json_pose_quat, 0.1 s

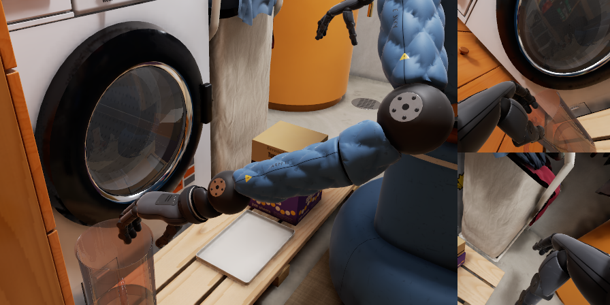R 494 -302 516, 0 0 -100, 100 0 0, 96, tips 17 -13 122, 29 106 123, 6 107 125, -18 107 121. L 455 586 336, 33 12 -94, -88 -32 -35, 36, tips 16 -21 123, 26 -73 124, 6 -73 124, -15 -74 121. Camera -51 1021 891, 51 -70 -50, -81 -59 1
{"right": {"position": [0.494, -0.302, 0.516], "rotation": [0.000, 0.707, 0.707, 0.000], "gripper": 0.096, "thumb": [0.017, -0.013, 0.122], "index": [0.029, 0.106, 0.123], "middle": [0.006, 0.107, 0.125], "ring": [-0.018, 0.107, 0.121]}, "left": {"position": [0.455, 0.586, 0.336], "rotation": [0.147, -0.805, 0.565, -0.103], "gripper": 0.036, "thumb": [0.016, -0.021, 0.123], "index": [0.026, -0.073, 0.124], "middle": [0.006, -0.073, 0.124], "ring": [-0.015, -0.074, 0.121]}}

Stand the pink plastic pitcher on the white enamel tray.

{"right": {"index": [0.029, 0.106, 0.124]}, "left": {"position": [0.456, 0.586, 0.319], "rotation": [0.148, -0.805, 0.565, -0.103], "gripper": 0.034, "thumb": [0.017, -0.023, 0.123], "middle": [0.006, -0.072, 0.124], "ring": [-0.015, -0.073, 0.121]}}
